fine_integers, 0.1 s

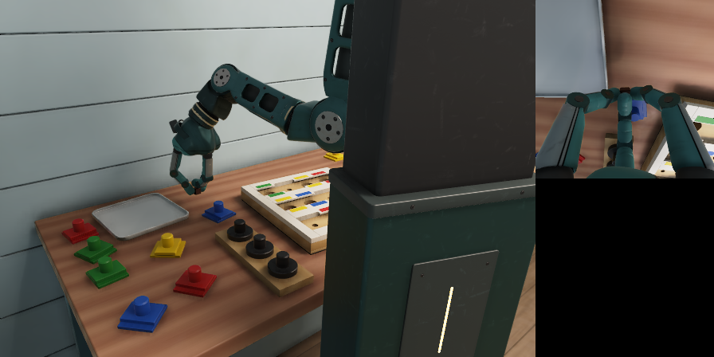R 339 247 55, 6 4 -100, -6 -100 -4, 11, tips 0 -15 152, 14 8 152, 9 -5 135. Base. Camera -502 312 411, 90 -24 -37, -26 -97 0
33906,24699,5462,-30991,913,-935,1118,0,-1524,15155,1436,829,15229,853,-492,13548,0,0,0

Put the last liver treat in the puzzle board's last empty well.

33275,19385,5654,-31152,2005,-640,0,0,-1022,14916,667,447,14872,857,-529,13527,-2,0,-2
